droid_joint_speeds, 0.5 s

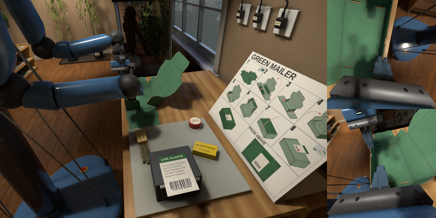R joints 8 -13 100 56 -79 93, 405 -77 846, 27 78 -56, 95 -32 0, 0. L joints -13 2 97 15 -99 87, 417 75 821, -9 -25 -96, -95 32 0, 3. Torso joints 725. Base. Camera 180 -774 1239, 40 72 -56, 86 -50 -3

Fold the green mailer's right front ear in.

[-0.06, 0.10, 0.08, -0.22, -0.10, -0.78, 0.83, -0.08, -0.06, 0.08, 0.00, 0.07, 0.35, 1.00, 0.000, 0.000, 0.000, 0.002]
